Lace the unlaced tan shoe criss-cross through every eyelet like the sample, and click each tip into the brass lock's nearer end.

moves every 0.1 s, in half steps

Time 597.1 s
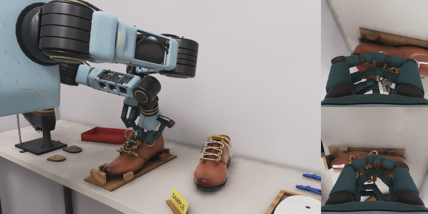C511 R474563497486599510558500582000t519494630i519507630m481506630r481492630e510502422 L492572486505584554444547432000t519505608i519496609m481495609r481505609e420512486

hold
Rr500503499
R498498500
hold
hold
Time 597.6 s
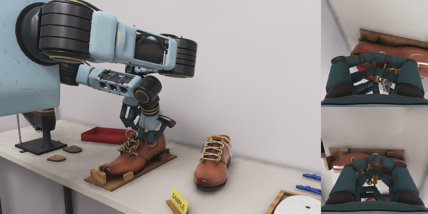C511 R473563498486599510558500582000t519494630i519507630m481506630r481492630e510502422 L493572485505584554444547432000t519505608i519496609m481495609r481505609e421511485

Rm500497499
Ri500497499 Lt500488490i500518482m500518482
R498496498t500498500i500501500m500501500r500499500 Lt500494494i500512488m500512488r500488488
R496492500t500490501i500509501m500509501r500493501 L496498500t500504499i500498496m500499496r500501496
R496486500t500486501i500514501m500513501r500488501 Lt500512501i500488500m500488500r500511500
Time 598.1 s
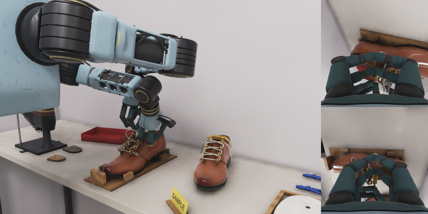C511 R473563498486599510558500582001t519491630i519508630m481507630r481491630e510502422 L493572485505584554444547432000t519506607i519495608m481494608r481506608e421511485

R494476501m500512501 Lt500512502i500487501m500487501r500513501
R492458503t500494500i500507500 L498496498i500489502
R492436505m500503500r500497500 L497494494r500506501
R495414507 L499490490m500498500e506488497
R497396506t500501500i500499500 L501484486e508488495
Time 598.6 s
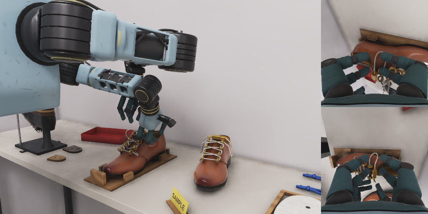C511 R472554499486598510558500582023t519480631i519520631m481519631r481481631e510498423 L493571485505584554444547432019t519518609i519482609m481482609r481518609e421511485

R497382506r500501500 L502474478
R496378504 L503462466
R494390505t500501500 L497448450
R494412503t500501500i500499500m500499500 L485438435
R494444501 L462432421
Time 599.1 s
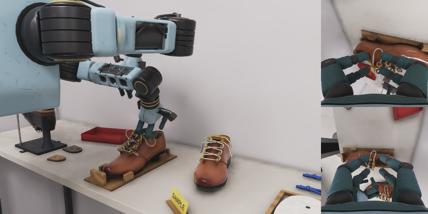C511 R472532500486598510558500582021t519481631i519519631m481519631r481482631e509488425 L493563477506584554444547432019t519518609i519482609m481482609r481518609e423508483

L439430414e503476508
L432440420e503460514
L437452436e505452512
L456470458e505458508
Le504476502
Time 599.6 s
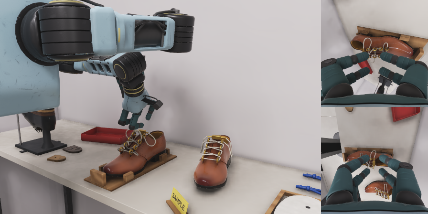C511 R471528500486598510558500582020t519482631i519518631m481518631r481482631e509486425 L483552463506584554444548432019t519518609i519482609m481482609r481518609e424501485

hold
hold
hold
hold
hold
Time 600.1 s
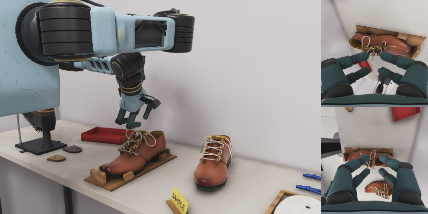C511 R472528500486599510558500582020t519482631i519518631m481518631r481482631e509486425 L481551462505584554444547432019t519518609i519482609m481482609r481518609e424500485

hold
hold
hold
hold
hold
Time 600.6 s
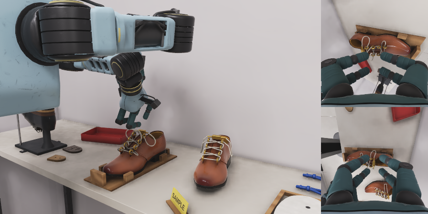C511 R472528500486598510558500582020t519482631i519518631m481518631r481482631e509486425 L481551462505584554444547432019t519518609i519482609m481482609r481518609e424500485

done
